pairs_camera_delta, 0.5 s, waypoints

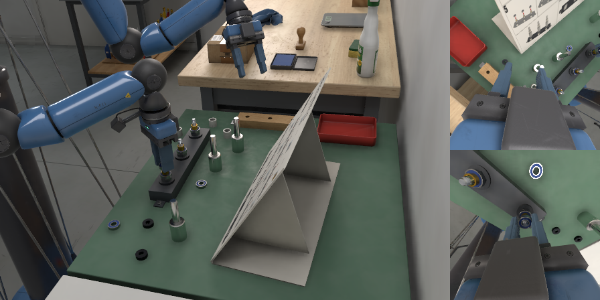R -146 30 1057, 7 84 54, 57 41 -71, 27. L 72 -211 1163, 24 97 -1, -95 23 -23, 50. Base. Camera 669, -7 -84 -54

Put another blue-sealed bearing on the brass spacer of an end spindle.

R: position x=+0 y=+5 z=+3 grip=+10 | L: position x=+0 y=+0 z=+0 | base forward=+0 left=+0 turn_left=+0.0
